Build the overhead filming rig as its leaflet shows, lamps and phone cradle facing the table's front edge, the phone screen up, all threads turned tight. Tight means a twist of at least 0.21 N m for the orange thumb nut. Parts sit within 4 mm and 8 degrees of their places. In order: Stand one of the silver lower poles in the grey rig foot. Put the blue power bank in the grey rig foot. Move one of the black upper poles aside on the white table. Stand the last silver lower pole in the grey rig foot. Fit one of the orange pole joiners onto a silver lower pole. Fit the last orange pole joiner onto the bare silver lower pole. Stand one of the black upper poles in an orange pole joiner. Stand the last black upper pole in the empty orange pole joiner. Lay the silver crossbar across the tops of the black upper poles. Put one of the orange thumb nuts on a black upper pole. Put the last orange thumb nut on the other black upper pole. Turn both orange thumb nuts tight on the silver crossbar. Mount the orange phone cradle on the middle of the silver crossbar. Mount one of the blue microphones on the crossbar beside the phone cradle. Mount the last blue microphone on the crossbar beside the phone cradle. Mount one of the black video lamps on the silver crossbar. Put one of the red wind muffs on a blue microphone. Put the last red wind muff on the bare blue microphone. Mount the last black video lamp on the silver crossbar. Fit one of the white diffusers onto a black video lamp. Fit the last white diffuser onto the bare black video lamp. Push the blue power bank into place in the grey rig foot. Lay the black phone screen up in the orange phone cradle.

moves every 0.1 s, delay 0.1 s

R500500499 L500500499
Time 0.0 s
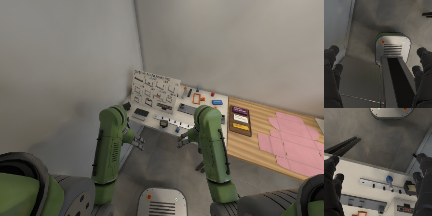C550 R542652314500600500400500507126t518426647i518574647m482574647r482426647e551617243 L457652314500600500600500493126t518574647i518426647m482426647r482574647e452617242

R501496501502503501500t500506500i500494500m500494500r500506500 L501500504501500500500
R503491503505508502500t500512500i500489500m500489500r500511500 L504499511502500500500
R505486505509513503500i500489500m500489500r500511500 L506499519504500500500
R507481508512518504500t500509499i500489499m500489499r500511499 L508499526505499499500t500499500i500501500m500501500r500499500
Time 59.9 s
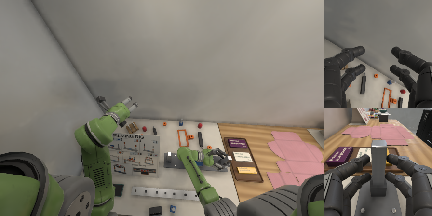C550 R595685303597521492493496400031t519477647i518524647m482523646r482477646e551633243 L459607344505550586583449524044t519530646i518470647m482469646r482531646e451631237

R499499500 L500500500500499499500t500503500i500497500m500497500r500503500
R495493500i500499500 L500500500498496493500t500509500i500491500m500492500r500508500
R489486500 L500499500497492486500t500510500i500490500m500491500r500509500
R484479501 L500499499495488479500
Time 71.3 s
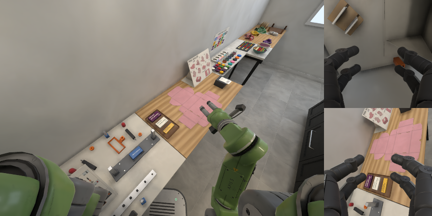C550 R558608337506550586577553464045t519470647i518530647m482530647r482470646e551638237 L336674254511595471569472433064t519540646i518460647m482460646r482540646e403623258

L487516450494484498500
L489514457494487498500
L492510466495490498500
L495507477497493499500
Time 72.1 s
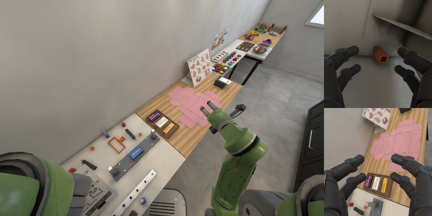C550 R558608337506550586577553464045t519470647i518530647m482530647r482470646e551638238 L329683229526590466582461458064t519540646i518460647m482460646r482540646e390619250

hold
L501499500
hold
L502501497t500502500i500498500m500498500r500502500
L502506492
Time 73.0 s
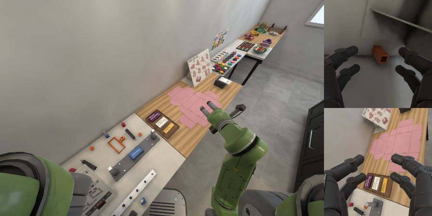C550 R558608337506550586577553464045t519470647i518530647m482530647r482470646e551638237 L330689223526590464582460458068t519542646i518458647m482459646r482541646e390621247

L503518480499501500500
L502515484499501500500
L502511488499501500500
L502506492
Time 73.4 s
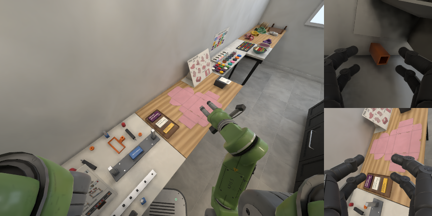C550 R558608337506550586577553464045t519470647i518530647m482530647r482470646e551638238 L331696215526589462581459458068t519542646i518458647m482458646r482541646e389620245

L502503496
hold
hold
hold
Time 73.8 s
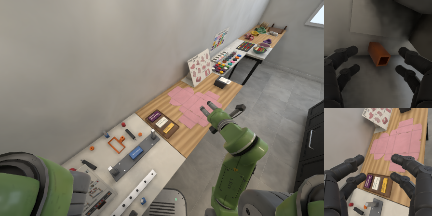C550 R558608337506550586577553464045t519470647i518530647m482530647r482470646e551638238 L331698213526589462581459458068t519542646i518458647m482458646r482541646e389621244

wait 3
L502498501
hold
L501499500
hold
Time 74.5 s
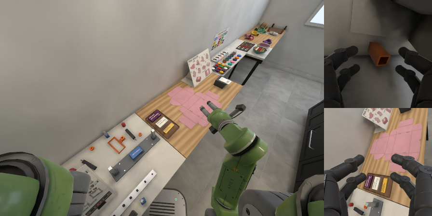C550 R558608337506550586577553464045t519470647i518530647m482530647r482470646e551638238 L331697214525589462581459458068t519542646i518458647m482458646r482541646e389621244

L502500499
L503505498
L505510496
L505512495
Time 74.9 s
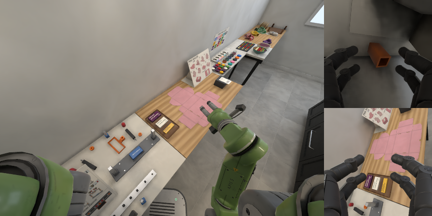C550 R558608337506550586577553464045t519470647i518530647m482530647r482470646e551638237 L332700213526589462581459458068t519542646i518458647m482458646r482541646e389621244

L505512495499500500500
L505512495
L506512495500500500500
L505512495
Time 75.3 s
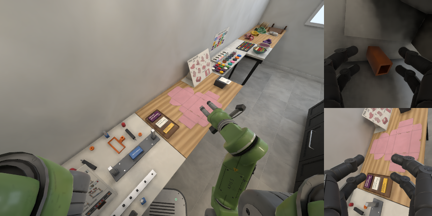C550 R558608337506550586577553464045t519470647i518530647m482530647r482470646e551638238 L334706211526588461580458458068t519542646i518458647m482458646r482541646e389621243

L505511496500500500500
L503506498
L502502499
hold
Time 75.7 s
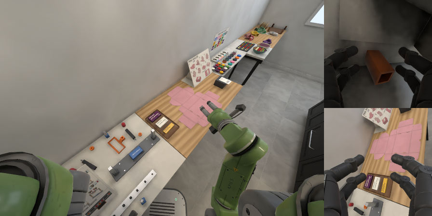C550 R558608337506550586577553464045t519470647i518530647m482530647r482470646e551638238 L335709209526588461580458458068t519542646i518458647m482458646r482541646e387620242

Lt500497500i500503500m500503500r500497500
Lt500491500i500508500m500509500r500491500
Lt500488500i500512500m500512500r500488500
Lt500488500i500512500m500512500r500488500
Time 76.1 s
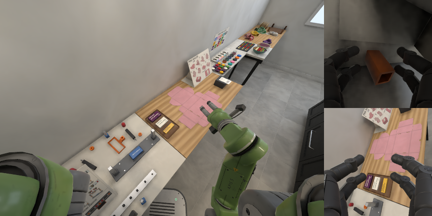C550 R558608337506550586577553464045t519470647i518530647m482530647r482470646e551638238 L335709209526588461580458458059t519537647i518462647m482463646r482537646e387620242

Lt500488500i500512500m500512500r500488500
Lt500489500i500512500m500511500r500489500
Lt500493498i500510497m500509498r500490498
Lt500486495i500521492m500521493r500479493
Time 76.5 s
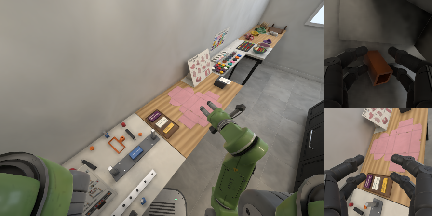C550 R558608337506550586577553464045t519470647i518530647m482530647r482470646e551638238 L335709209526588461580458458027t519521646i518478646m482475647r482525647e387620242

Lt500480491i500530485m500533485r500467485
Lt500481491i500527486m500533484r500467484
Lt500491496i500514494m500531486r500471487
Lt500512506i500483509m500503501r500500502
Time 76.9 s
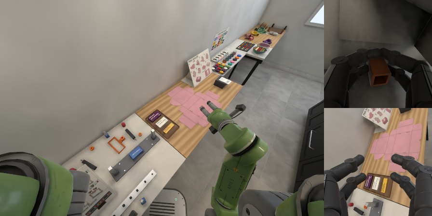C550 R558608337506550586577553464045t519470647i518530647m482530647r482470646e551638238 L335709209526588461580458458000t519508641i518497638m482477646r482520645e387620242

Li500482509
Lt500511505m500504501r500499502
Lm500505500
Lt500501500r500495500
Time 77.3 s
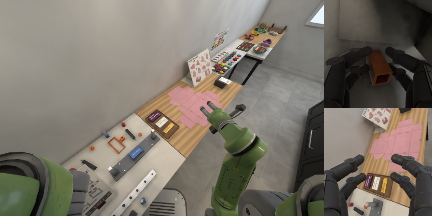C550 R558608337506550586577553464045t519470647i518530647m482530647r482470646e551638238 L335709209526588461580458458023t519520647i518481646m482478647r482524648e387620242

Li500499500m500505499r500494499
L501498501r500492499
L499491503m500505499
L496483506r500491498
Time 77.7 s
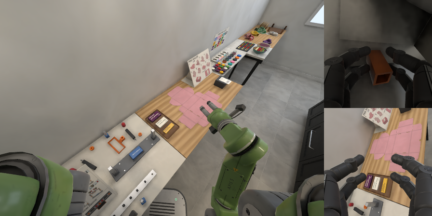C550 R558608337506550586577553464045t519470647i518530647m482530647r482470646e551638238 L335708210526588461580458458024t519520646i518480646m482478648r482524648e387620242

L495479509m500507498r500491497
L497479511r500491497
L499479515r500491497
L500478520m500509497r500491497
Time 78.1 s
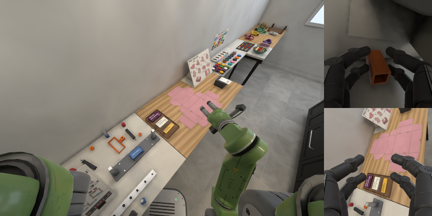C550 R558608337506550586577553464045t519470647i518530647m482530647r482470646e551638238 L332699215526589461581458458024t519520646i518480646m482477648r482522647e390622245

L501478524m500510497
L502480525
L502487516m500511496r500491497
Lm500512496
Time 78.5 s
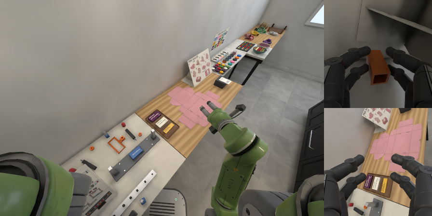C550 R558608337506550586577553464045t519470647i518530647m482530647r482470646e551638237 L332692224526589461581458458024t519520646i518480646m482477648r482521647e392623249

hold
L501499499m500512496r500490497
Lm500513495
L502499502
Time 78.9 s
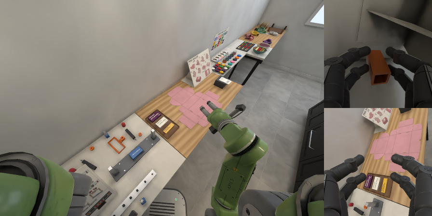C550 R558608337506550586577553464045t519470647i518530647m482530647r482470646e551638238 L333691224526588461580458458024t519520646i518480646m482477647r482522647e392623249

L504496512501504500500m500514495
L508491524501510500500r500489496
L512488537502515499500m500514495
L515485546503518499500m500515495r500488496
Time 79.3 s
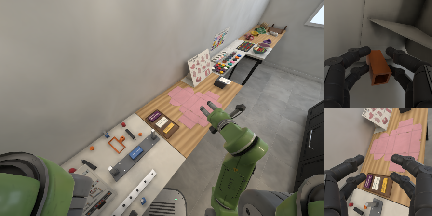C550 R558608337506550586577553464045t519470647i518530647m482530647r482470646e551638238 L335688234521589460574459447024t519520646i518480646m482478647r482522647e399627254

L515484551503519499500
L515484551503519499500m500515495
L516485550503519499500m500516495r500487496
L517486549503520499500
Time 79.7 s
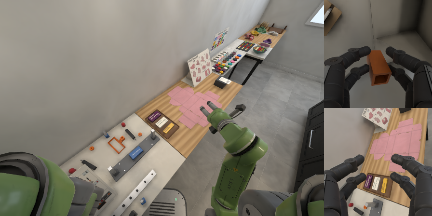C550 R558608337506550586577553464045t519470647i518530647m482530647r482470646e551638237 L341682256510591459555461426024t519520646i518480646m482478647r482522647e409629261

L520487549503521499500r500486496
L523489548503521498500m500517495
Re500501500 L525490547502522498500e522497511
L526491547502522499500r500485496
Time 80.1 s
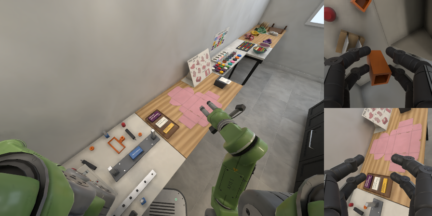C550 R558608337506550586577553464045t519470647i518530647m482530647r482470646e551639237 L350677277498592461528463411024t519520646i518480646m482478647r482522647e419630267

L527492547503523499500m500517494
L529493545503523498500m500518494r500484496
L531492543503523498500
L534492540503523498500r500483495
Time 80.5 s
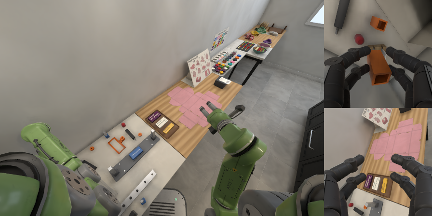C550 R558609337506550586577553464045t519470647i518530647m482530647r482470646e551639237 L362674297487594467495466406024t519520646i518480646m482479647r482522647e428631270

L537493539503524498500
L538493538502524499500
L539494536502524499500m500519493r500482494
L541494534502525498500
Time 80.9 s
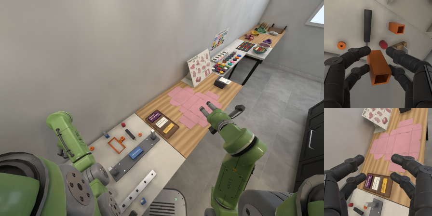C550 R558608337506550586577553464045t519470647i518530647m482530647r482470646e551639237 L376672312479594475465469412024t519520646i518480646m482479647r482522647e435631270

L543494532502525498500
L544494530503525498500r500481494
L545495527502525498500m500520493
L547496525502525499500
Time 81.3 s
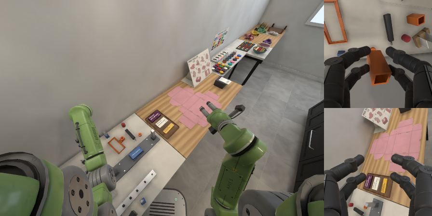C550 R558609337506550586577553464045t519470647i518530647m482530647r482470646e551639237 L394670327474596487434472430024t519520646i518480646m482479647r482522647e442631269

L548496524502525499500r500481493
L549496522502526498500m500520492r500480493
L550496519502526498500
L551497517502525499500m500521492r500480493
